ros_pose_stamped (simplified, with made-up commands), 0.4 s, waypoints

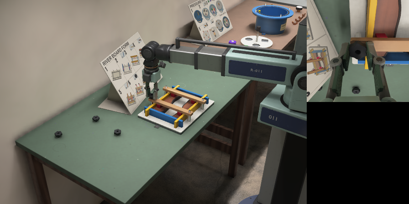R 169 -642 83, 0 0 -100, -6 100 0, 28. Base. Camera 1364 266 994, -67 -51 -54, -59 80 -1
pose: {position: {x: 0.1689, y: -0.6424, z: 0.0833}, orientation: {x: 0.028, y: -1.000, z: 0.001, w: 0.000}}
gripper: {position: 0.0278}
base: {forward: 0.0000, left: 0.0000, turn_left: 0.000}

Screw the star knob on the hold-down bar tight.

pose: {position: {x: 0.1689, y: -0.6425, z: 0.0833}, orientation: {x: -0.439, y: -0.899, z: 0.001, w: 0.001}}
gripper: {position: 0.0000}
base: {forward: 0.0002, left: 0.0000, turn_left: 0.000}
